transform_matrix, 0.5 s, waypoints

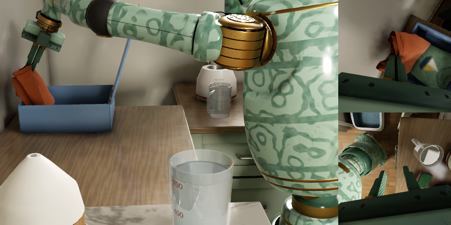R 373 -99 149, 0 0 -100, 91 -42 0, 40. L 720 394 167, 30 34 -89, -40 -80 -44, 4. Base. Camera -543 1049 460, 69 -66 -31, -69 -72 0
right matrix: 0.416 0.909 -0.002 0.373 0.909 -0.416 0.004 -0.099 0.003 -0.004 -1.000 0.149; gripper: 0.040
left matrix: 0.866 -0.403 0.296 0.720 -0.490 -0.803 0.339 0.394 0.102 -0.438 -0.893 0.167; gripper: 0.004
base: 0.000 0.000 0.000

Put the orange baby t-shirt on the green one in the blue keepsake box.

right matrix: 0.417 0.909 -0.002 0.372 0.909 -0.416 0.004 -0.099 0.003 -0.004 -1.000 0.149
left matrix: 0.817 -0.520 0.250 0.647 -0.575 -0.768 0.283 0.322 0.045 -0.375 -0.926 0.143; gripper: 0.005
